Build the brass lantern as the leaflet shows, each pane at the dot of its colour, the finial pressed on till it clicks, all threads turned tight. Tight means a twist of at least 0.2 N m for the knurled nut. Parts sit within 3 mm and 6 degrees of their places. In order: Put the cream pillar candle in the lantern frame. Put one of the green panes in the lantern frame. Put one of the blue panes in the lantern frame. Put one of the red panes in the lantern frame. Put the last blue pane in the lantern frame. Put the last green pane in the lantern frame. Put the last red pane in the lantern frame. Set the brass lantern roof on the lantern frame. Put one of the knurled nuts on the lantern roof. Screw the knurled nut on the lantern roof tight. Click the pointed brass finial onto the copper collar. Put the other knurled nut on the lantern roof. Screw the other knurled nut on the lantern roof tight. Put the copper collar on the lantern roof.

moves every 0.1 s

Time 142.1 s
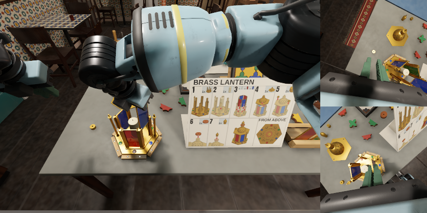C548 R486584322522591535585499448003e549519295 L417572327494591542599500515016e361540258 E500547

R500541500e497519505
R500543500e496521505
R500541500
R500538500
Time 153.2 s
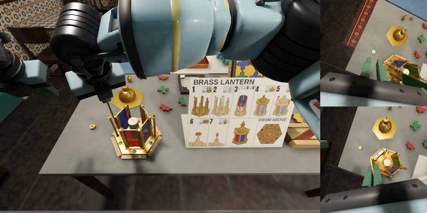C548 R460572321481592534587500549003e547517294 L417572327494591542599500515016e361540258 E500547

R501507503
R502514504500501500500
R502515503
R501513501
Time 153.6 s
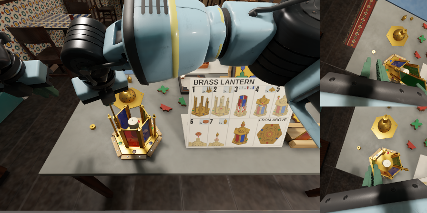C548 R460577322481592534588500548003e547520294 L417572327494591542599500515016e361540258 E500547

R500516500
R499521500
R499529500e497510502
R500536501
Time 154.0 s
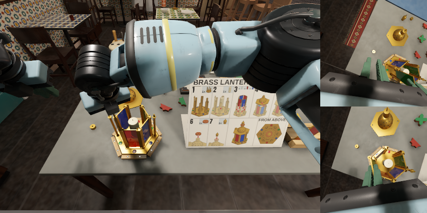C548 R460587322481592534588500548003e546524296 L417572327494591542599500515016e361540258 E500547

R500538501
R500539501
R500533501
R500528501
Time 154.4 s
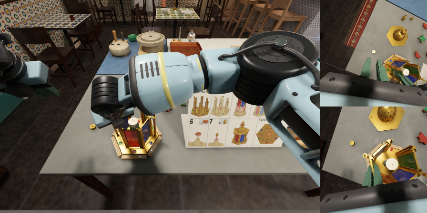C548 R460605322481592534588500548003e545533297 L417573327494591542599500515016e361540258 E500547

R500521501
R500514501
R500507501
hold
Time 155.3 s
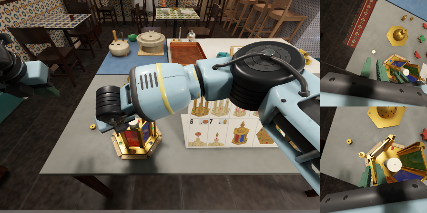C548 R460610322481592534588500547016e544537298 L417573327494591542599500515016e361540258 E500547

hold
hold
R500486500
R500471500
R500459500
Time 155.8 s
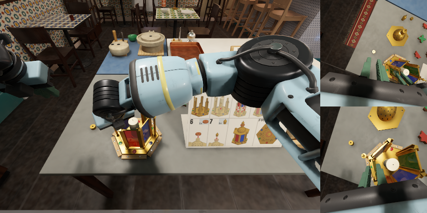C548 R460604323481592534588500547016e545534297 L417573327494591542599500515016e361540258 E500547

R500455499
R500459500e502477496
R500470500e501481496 Le500499500
R500484500
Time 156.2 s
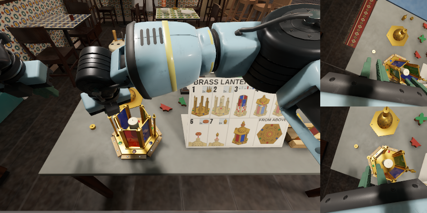C548 R460586322481592534588500547016e546523295 L417572327494591541599500515016e361539258 E500547

R499493500
hold
hold
hold
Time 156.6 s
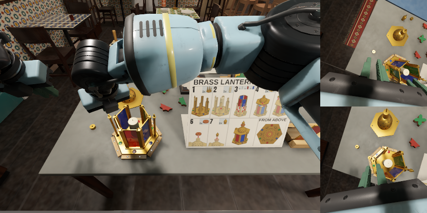C548 R460585322481592534588500547016e546523295 L417572327494591542599500515016e361539258 E500547

B499497499
B498493497
B497488495
B496483494
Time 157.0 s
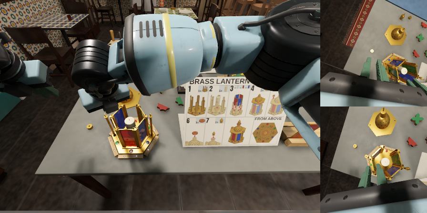C548 R460585322482592534588500547016e545523296 L417572327494591542599500515016e360539258 E500547

B494478492
B493474491
B492471489
R501500500 B492469488
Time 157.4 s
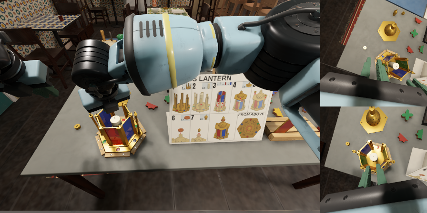C548 R460585322481592534588500547016e544523296 L417572327494591542599500515016e359539257 E500547

B491466487
B491465487
B490464487
B490464487
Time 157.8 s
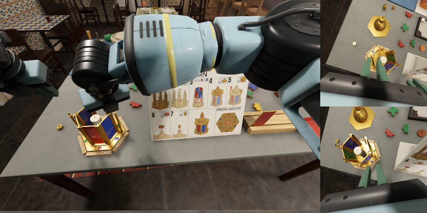C548 R460585322481592534588500547016e543523296 L417572327494591542599500515016e358539258 E500547

B491465487
B491467487
B492469488
B492471489
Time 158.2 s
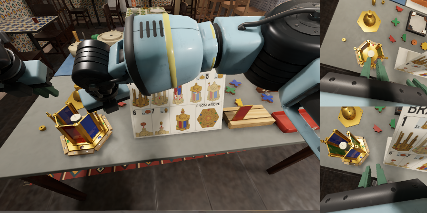C548 R460585322481592534588500547016e544523296 L417572327494591542599500515016e359539258 E500547

B493475491
B494479492
B496483494
B497487495
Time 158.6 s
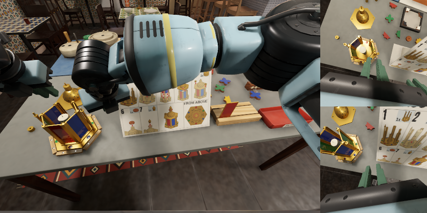C548 R460585322481592534588500547016e545523296 L417572327494591542599500515016e359539258 E500547

B498492497
hold
hold
hold
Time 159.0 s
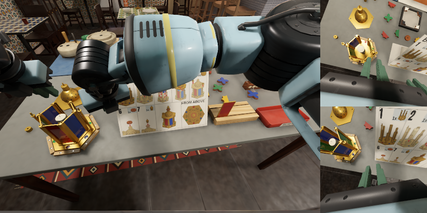C548 R460585322481592534588500547016e546523295 L417572327494591542599500515016e361539258 E500547

hold
hold
hold
hold
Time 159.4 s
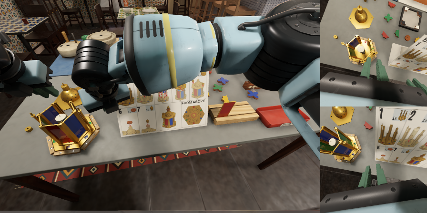C548 R460585322481592534588500547016e546523295 L417572327494591542599500515016e360539258 E500547

R502500501500499500500
R515502504500496500500
R530504508500492500500
R545505512500487500500
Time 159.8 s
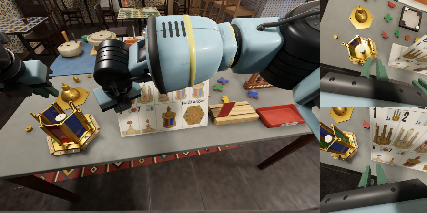C548 R469586324478592533583500555016e554523297 L417572327494591542599500515016e361539258 E500547

R555506514500484499503
R559508515499483499500
R559508515499483499500
R560507515500483499500e558510488
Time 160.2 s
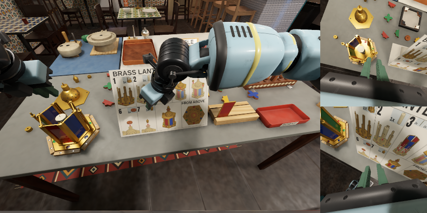C548 R496589330472592525566500575019e581528295 L417572327494591542599500515016e360539258 E500547

R559507515500483499500e552510485
R559507515499483499500e550514482
R559508515499483499503e544515481
R560506516500483499500e540513479
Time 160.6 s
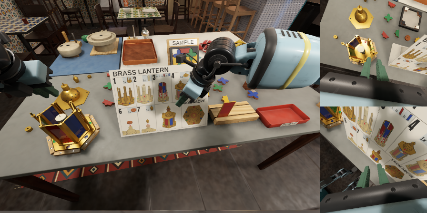C548 R522592336467593517545500589022e603534287 L417572327494591542599500515016e360539258 E500547

R560508515500483499500e534515480
R560508514500482499500e527512482
R560507515500482499500
R560506516500483499500
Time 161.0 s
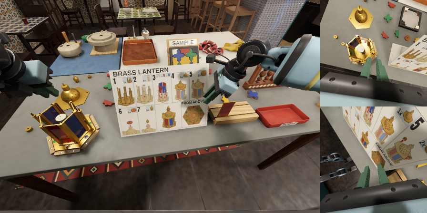C548 R549595342464593508520500598022e616540279 L417572327494591542599500515016e360539258 E500547

R561509515499483499503
R560507514500482499500
R557507513500483499500
R547506511500487499500
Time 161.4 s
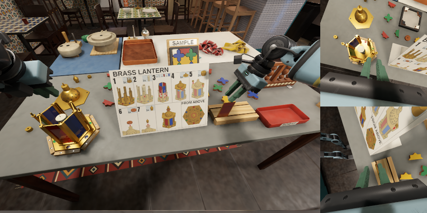C548 R575599348463593498495500600025e619544276 L417572327494591542599500515016e360539258 E500547

R532504508500491499500
R516502504500495499500
hold
hold
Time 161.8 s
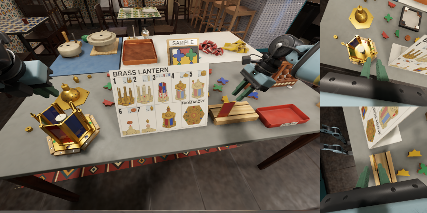C548 R581599349464593495488500599025e618545277 L417572327494591542599500515016e360539258 E500547

hold
R498509501500499500500
R497518502
R495523501e497506503
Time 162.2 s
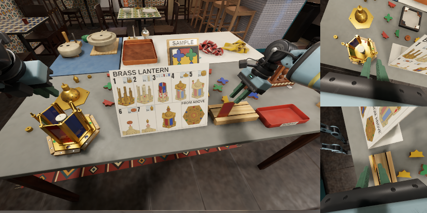C548 R580604349464593495488501599025e617547277 L417572327494591542599500515016e360539258 E500547

R492523499
R492520498
R494516499
R497510500
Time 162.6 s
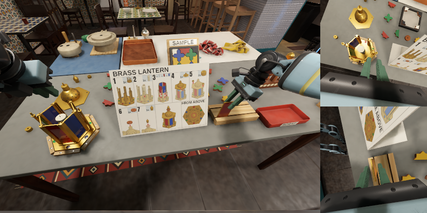C548 R577612349464593495488501599025e616549278 L417572327494591542599500515016e360539258 E500547

R499503500
hold
R500499500500500500475
R500500500
hold
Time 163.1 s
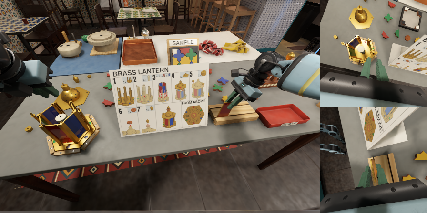C548 R577613349464593495488500599018e616550278 L417572327494591542599500515016e360539258 E500547

hold
hold
hold
R500485500
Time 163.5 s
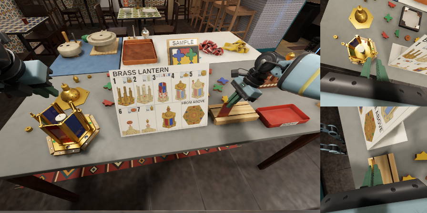C548 R577612349464593495488501599003e616550278 L417572327494591542599500515016e360539258 E500547

R500471499500503500500
R500466496500514500500
R501469491500526500500
R503472488500531501500
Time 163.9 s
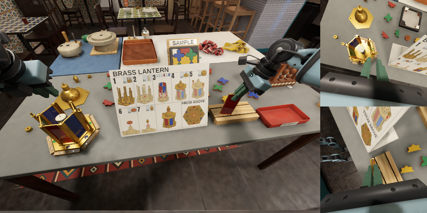C548 R577598346465593505515500599003e622544273 L417572327494591542599500515016e361539258 E500547

R503476486500532501500
R503477485500532501500e519485475
R503477485500532501500e516486477
R503477485499532500500
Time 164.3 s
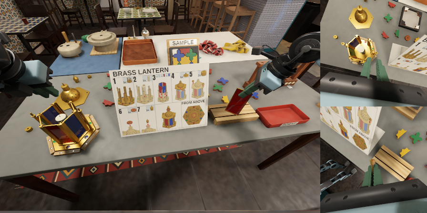C548 R578588340471593522560500580003e630538261 L417572327494591542599500515016e361539258 E500547

R504478484499532500500
R504476485500532501500
R504477484500532501500
R504477484500532500500
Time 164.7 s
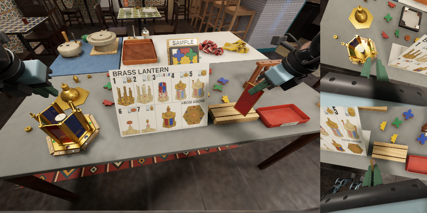C548 R580577333484593533591500542003e634535254 L417572327494591542599500515016e360539258 E500547

R505477484499533500500
R505477483499533501500e500487494
R505478484500531501500
R504481486500527500500
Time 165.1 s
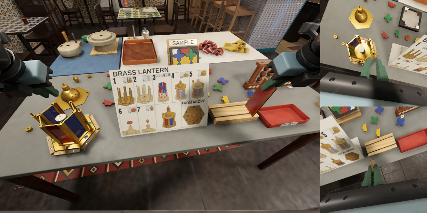C548 R582568326501593537600501496003e635530251 L417572327494591542599500515016e360539258 E500547

R503486488499521500500
R501492493499512500500
hold
hold
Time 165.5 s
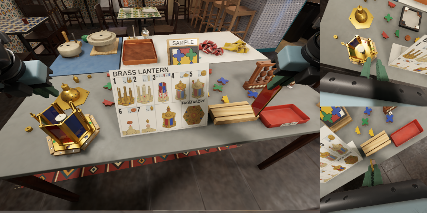C548 R583565323507593536598500480003e634528252 L417572327494591542599500515016e361539258 E500547

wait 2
B500501500
B499503499
B499505498
B499506498
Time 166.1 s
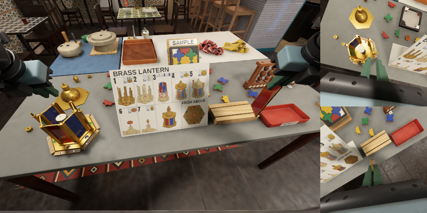C548 R583565323507593535598501481003e634528252 L417572327494591542599500515016e360539258 E500547

B499507498
B498509497
B498510497
B498512496
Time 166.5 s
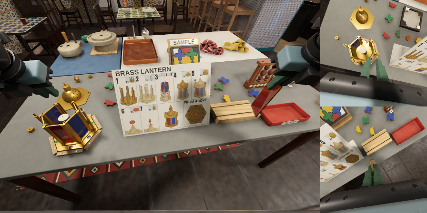C548 R583565323507593535598501481003e634528252 L417572327494591542599500515016e360539258 E500547

B498513496
B497514495
B497516495
B497517494
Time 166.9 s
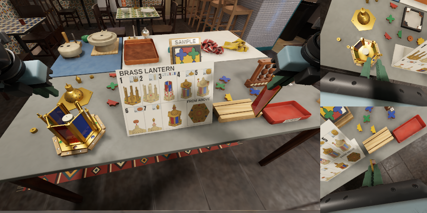C548 R583565323507593535598500481003e633528251 L417572327494591542599500515016e359539258 E500547

B497518494
B496520494
B496521493
B496523493
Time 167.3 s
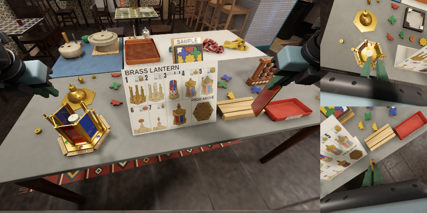C548 R583565323507593535598501481003e634528252 L417572327494591542599500515016e360539258 E500547

B496524492
B495525492
B495525492
B495527491
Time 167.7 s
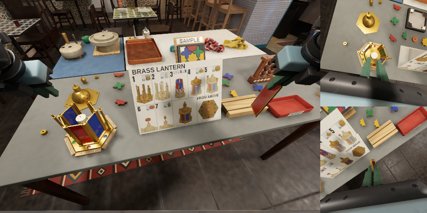C548 R583565323507593535598500481003e634528252 L417572327494591542599500515016e360539258 E500547

B495528491
B495529491
B495530490
B494531489
